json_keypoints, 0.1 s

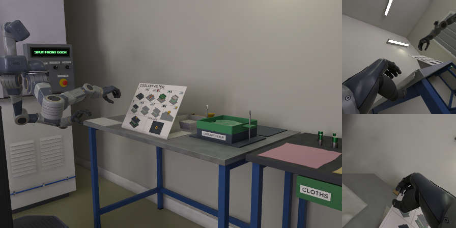R 509 -261 1038, 69 18 -71, 68 18 71, 25, tips 15 26 124, 21 67 125, 4 67 125, -13 67 122, -27 69 109. L 529 128 859, 40 -87 -29, -12 26 -96, 46, tips 15 -16 124, 21 -77 125, 4 -77 125, -13 -78 122, -27 -80 110. Base. Camera -513 -1880 1270, 67 72 -17, 73 -68 -1
{"right": {"points": [427.3, -282.8, 1122.7, 494.0, -265.3, 1022.0, 524.9, -257.0, 1054.1], "thumb": [15.4, 26.5, 124.3], "index": [20.9, 66.8, 125.3], "middle": [4.1, 66.7, 124.9], "ring": [-12.8, 67.5, 121.6], "little": [-27.2, 69.3, 109.0]}, "left": {"points": [480.6, 232.1, 894.2, 525.1, 136.7, 827.8, 533.2, 119.3, 890.9], "thumb": [15.1, -16.2, 124.3], "index": [21.0, -77.0, 125.5], "middle": [4.1, -77.2, 125.2], "ring": [-12.6, -77.7, 121.7], "little": [-27.1, -80.0, 109.7]}, "base": [0.0, 0.0, 0.000]}

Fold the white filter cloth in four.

{"right": {"points": [427.1, -282.6, 1122.6, 493.8, -265.1, 1021.8, 524.7, -256.7, 1054.0], "thumb": [15.3, 26.2, 124.3], "index": [21.4, 67.3, 125.0], "middle": [4.0, 66.6, 124.9], "ring": [-13.0, 67.0, 121.7]}, "left": {"points": [484.5, 219.4, 891.6, 529.2, 124.1, 825.1, 537.4, 106.7, 888.4], "thumb": [15.1, -16.0, 124.3], "index": [21.0, -77.2, 125.5], "ring": [-12.5, -77.2, 121.6], "little": [-27.2, -80.1, 109.7]}, "base": [-0.1, 0.1, 0.000]}
